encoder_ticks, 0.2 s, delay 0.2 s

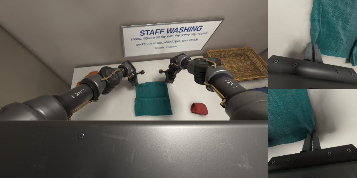R joints 62 14 -111 32 -51 9 26, 588 -287 20, 1 5 -100, 100 -1 1, 4. L joints 58 -18 -133 14 -33 28 -119, 567 -31 21, 2 -31 -95, -100 -6 0, 4. Torso joints 942. Base. Head 0 63. Camera 113 1 818, 45 0 -89, 0 -100 0
2754,2213,790,2415,1472,2152,2340,4,2705,1848,532,2211,1668,2370,693,4,942,0,0,2048,2048,2764

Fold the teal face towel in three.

2777,2308,843,2605,1470,2065,2382,0,2710,1962,942,2407,1487,2044,438,0,942,0,0,2048,2047,2764
